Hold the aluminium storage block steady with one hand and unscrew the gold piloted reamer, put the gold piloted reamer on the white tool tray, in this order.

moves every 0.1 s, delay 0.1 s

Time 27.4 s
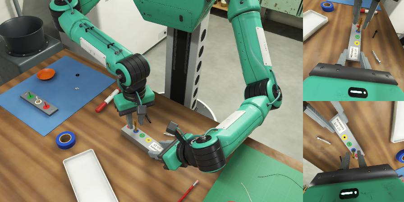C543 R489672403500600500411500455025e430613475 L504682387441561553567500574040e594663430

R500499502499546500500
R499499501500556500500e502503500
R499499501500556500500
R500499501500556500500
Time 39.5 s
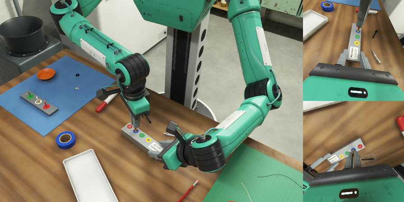C543 R489672403500600501445500583005e430616476 L504682387441561553567500574040e594663430

R500499501500443500500
R500499501500444500500
R500499501500444500500e501497500
R500499501500444500500
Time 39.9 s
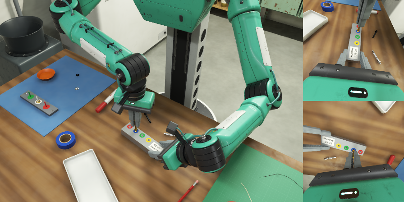C543 R489672403500600500401500515005e430615476 L504682387441561553567500574040e594663430

R500499501500446500520
R500499501500467500500e501497500
R500499501500488500500
hold
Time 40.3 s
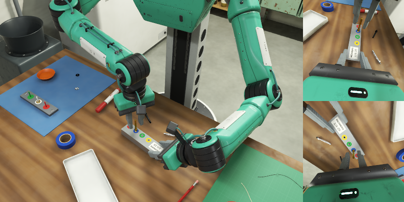C543 R489672403500600500410500456025e430613475 L504682387441561553567500574040e594663430

hold
R499499502
hold
hold
hold
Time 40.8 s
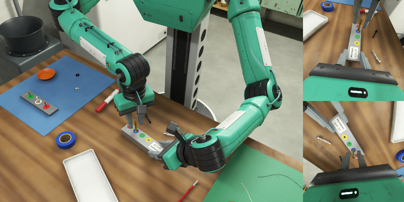C543 R489672403500600500411500455025e430613475 L504682387441561553567500574040e594663430

R500499502499523500500
R500499502499546500500
R500499501500556499500
R500499501500556500500e503503500
